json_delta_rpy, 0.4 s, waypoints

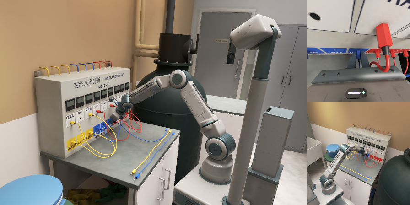R 762 52 84, 67 -8 -74, 25 -91 32, 14. Base. Camera -226 941 605, 57 -77 -28, -79 -61 7

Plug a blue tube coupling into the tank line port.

{"arm": {"position": {"x": 12.7, "y": 8.6, "z": -0.3}, "rotation": {"roll": 0.7, "pitch": -1.3, "yaw": 1.4}, "grip": 0.00}}
